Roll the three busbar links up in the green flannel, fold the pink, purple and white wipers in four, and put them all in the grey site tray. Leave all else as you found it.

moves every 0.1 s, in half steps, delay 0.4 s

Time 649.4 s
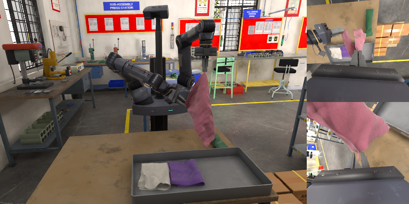C519 R547599532575565514459561432017e439536561 L571549523500600495600499495002e551510600

hold
R500500502500500500495
R499500502
hold
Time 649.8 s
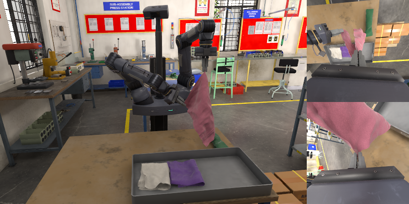C519 R547600532575565514459562432003e439537561 L571549523500600495600499495002e551510600

hold
hold
hold
hold
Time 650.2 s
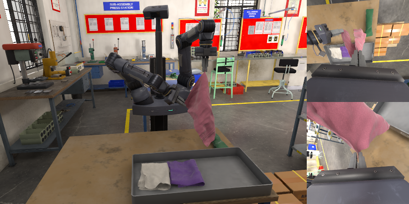C519 R547600532575565514459562433005e439537561 L571549523500600495600499495002e551510600

hold
hold
hold
hold
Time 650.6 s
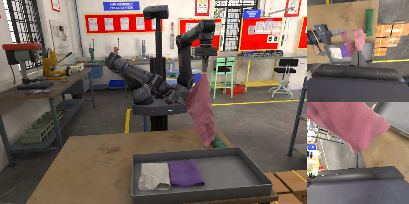C519 R547600532575565514459562433002e439537561 L571549523500600495600499495002e551510600

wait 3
R494496501498500500500 L499498504500502500500
R488494503497498503500 L495500505500504498500
R479488505495494505500 L490500509500508498500
R470484505496492507500 L486502510500512498500
R460478506494490510500 L482502511500516500500
R454478505492488510500 L478504511500518500500
R448474506491486513500 L475504514500522500500
R440472506491484513500e479482526 L473506515500524498500
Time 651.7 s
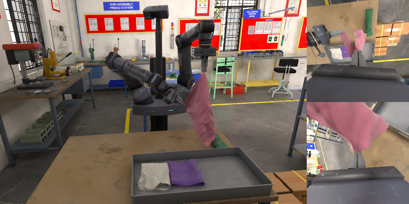C519 R545599532574566514459560431002e438535562 L570550523501600495600499493002e550509601

R438470507489484515500e480482528 L471506517500524498500
R438472507489484515500 L469506516500524500500
R438472509489484515500 L469506516500526500500
R438474509491484513500 L471506515500526498500
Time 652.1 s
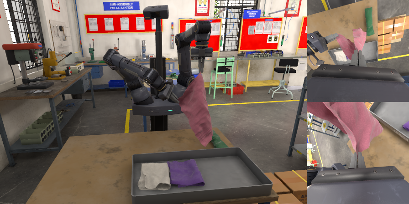C519 R535595533567572517461553425002e435531567 L566551525501600495598498479002e550508604

R440474508493486512500 L469504518500524498500
R444476507493486512500 L469504516500522500500
R444478507491488513500 L469504516500520500500
R444478505491488513500 L466506514500520500500
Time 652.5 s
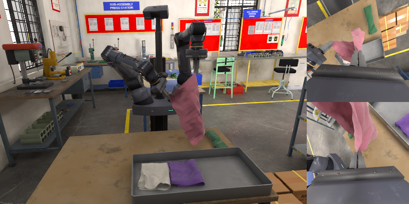C519 R522589534557580518465544417002e431526574 L559552528501600495593498462002e549506608

R440478506493488512500 L461506518502522500500
R440478506493486512500 L459506518502522500500
R438478509493486512500 L459506516500522498500
R438480509493488512500 L457506517500522498500
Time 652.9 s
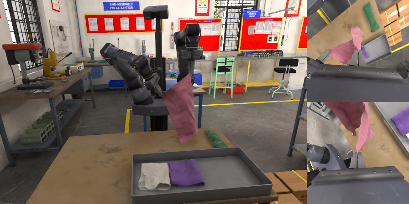C519 R510584535549585518470536412002e428523580 L553553531501600495585497448002e548505612

R438480509490488511500 L455504519500522500500
R440480506490488511500 L455506519502522500500
R440480508493488512500 L455506517502522500500
R438480509493488512500 L455506517500520500500
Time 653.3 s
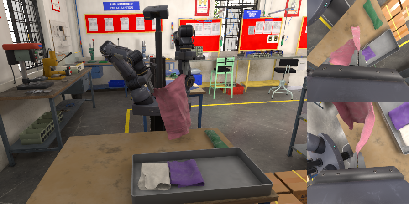C519 R498580536540590518476529407002e426519587 L545555534501600495576496436002e547505615

R438482507492488510500 L457506517500520500500
R442482508492488510500 L457504517500520500500
R446484507494490510500 L459506516502518500500e480504503
R446484507494490510500 L459504516502518500500
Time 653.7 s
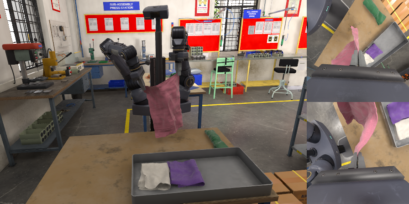C519 R485576537531594515482521404002e424516594 L535556537501600496565496424002e545504617

R447484509494490510500 L461504516502518500500
R445486509494490510500 L458504514500518502500
R445486509494492508500 L456506515500516502500
R443486510494492508500 L455506517500516500500
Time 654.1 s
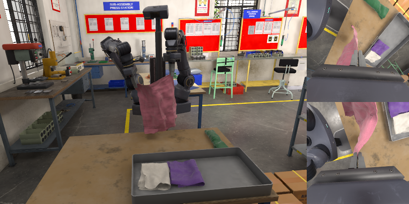C519 R473573538524596512488516402002e424513601 L526558540501600496554497416002e542504619

R441486510494490508500 L453506518502518500500
R441486510494490510500 L455506517502518500500
R443486510494490510500 L454506515502518500500
R445486509494492510500 L454506515500518502500
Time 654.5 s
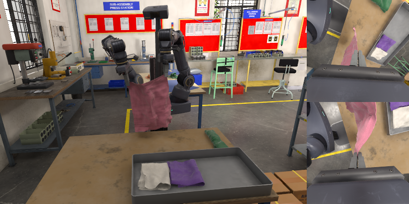C519 R462570539518598510493512401002e425511608 L518559542500600497545497411002e539505619

R445488509494492508500 L455504517500518502500
R447488509494492508500 L459504516500516502500
R450488508496492507500 L460504514502514500500
R452488507496492507500 L462506513502514500500
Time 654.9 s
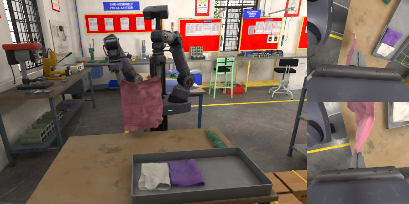C519 R448567541511599507500507400002e427509614 L507561546501600499532498405002e536506619

R457490508495494505500 L464504513500512500500
R463490509495494505500 L472502511500510500500
R471492507497494505500 L476502510500510500500
R477494506497496505500 L480502509500508500500
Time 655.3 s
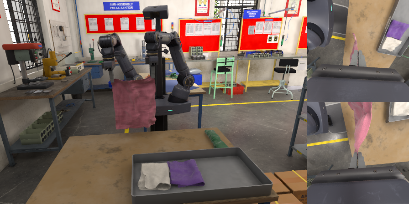C519 R437565543505600503505503400002e429507619 L498562548500600499521499402002e532507619

R483496504 L487500507500506502500
R491496504499498502500 L493500506
L499500504500502500500
hold
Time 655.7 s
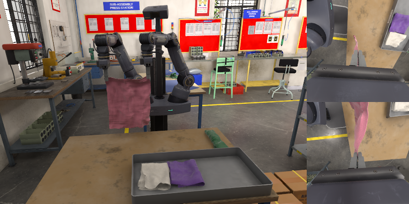C519 R429564544502600501509501400002e431506622 L491563550500600500514500401002e529509618

hold
hold
hold
hold
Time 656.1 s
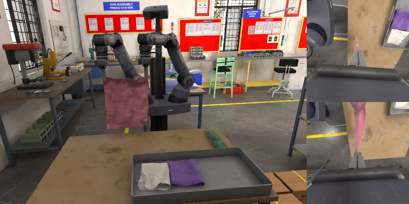C519 R426563544500600500511500401002e431506622 L488563551500600500511500401002e529509618

R505496503
hold
hold
hold
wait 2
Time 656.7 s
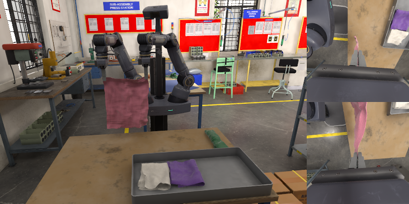C519 R426563544500600500511500401002e431506622 L488563551500600500511500401002e528509618

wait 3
B500497500
B500490500
B500479500
B499467500
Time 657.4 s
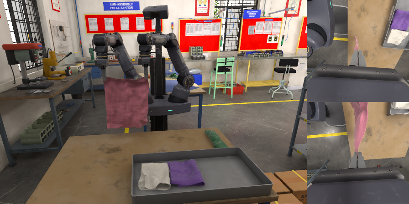C519 R426563544500600500511500401002e431506622 L488563551500600500511500401002e528509618

B499456500
B499447501
B499440501
R500500502 B498434501
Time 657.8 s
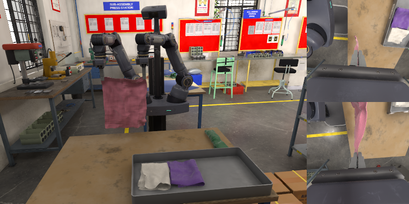C519 R421563543499600500511500401002e428506622 L484563550500600500511500401002e525509618

B498432500
B498429500
L500498502 B499429500
B499434500
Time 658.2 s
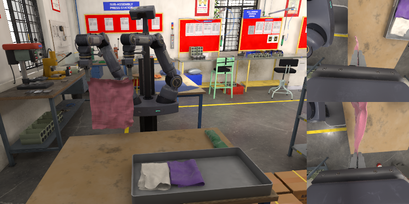C519 R399563541500600500511500401002e407506620 L461563548500600500511500401002e504509616

B499437500
B499445501
B499453501
B499463500
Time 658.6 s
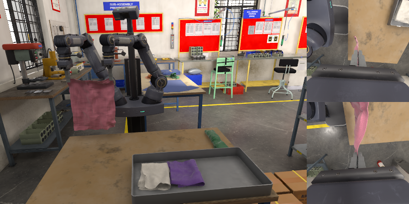C519 R370563539500600500511500401002e379506618 L432563546500600500511500401002e475509614

B499475500
B500486500
hold
hold
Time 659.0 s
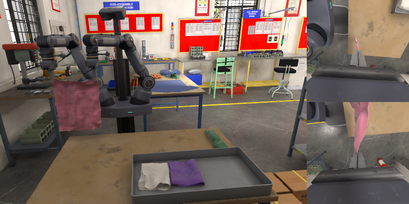C519 R350563537500600500511500401002e355506616 L412563544500600500511500401002e452509612

hold
hold
hold
hold
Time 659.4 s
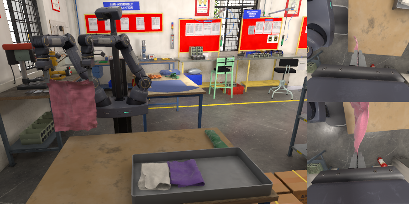C519 R343563536500600500511500401002e348506615 L405563543500600500511500401002e445509611

hold
L505498503
hold
hold
